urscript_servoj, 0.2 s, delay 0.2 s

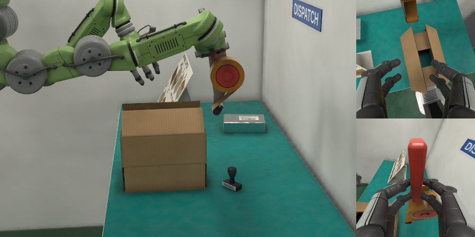R joints -2 65 24 19 94 -100 37, 758 51 437, 21 90 -39, 96 -11 25, 15, tips 18 -14 146, 18 17 147, -18 17 146, -18 -14 146. L joints -10 -6 89 57 64 -150 147, 563 94 345, 42 -12 -90, -29 -96 0, 64, tips 18 40 147, 18 -40 147, -18 -40 147, -18 40 147. Torso joints 713. Base. Camera 486 -1568 765, 10 94 -32, 99 -11 -2
servoj([-0.0429, 1.1314, 0.4155, 0.3334, 1.6426, -1.7499, 0.6487]) # right
rq_move(225) # right
set_thumb([0.018, -0.014, 0.146]) # right
set_index([0.018, 0.017, 0.147]) # right
set_middle([-0.018, 0.017, 0.146]) # right
set_ring([-0.018, -0.014, 0.146]) # right
servoj([-0.1826, -0.1037, 1.5455, 0.9870, 1.1246, -2.6107, 2.5595]) # left
rq_move(126) # left
set_thumb([0.018, 0.040, 0.147]) # left
set_index([0.018, -0.040, 0.147]) # left
set_middle([-0.018, -0.040, 0.147]) # left
set_ring([-0.018, 0.040, 0.147]) # left
set_torso([0.713])
set_base([0.000, 0.000, 0.0000])

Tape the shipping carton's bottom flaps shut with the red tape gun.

servoj([-0.0469, 1.1314, 0.4150, 0.3359, 1.6374, -1.7450, 0.6452]) # right
rq_move(255) # right
set_thumb([0.018, 0.014, 0.130]) # right
set_index([0.018, -0.024, 0.121]) # right
set_middle([-0.018, -0.023, 0.120]) # right
set_ring([-0.018, 0.024, 0.121]) # right
servoj([-0.1754, -0.1061, 1.5455, 0.9888, 1.1295, -2.6097, 2.5554]) # left
rq_move(125) # left
set_thumb([0.018, 0.039, 0.147]) # left
set_middle([-0.018, -0.040, 0.146]) # left
set_base([-0.011, -0.042, 0.0093])
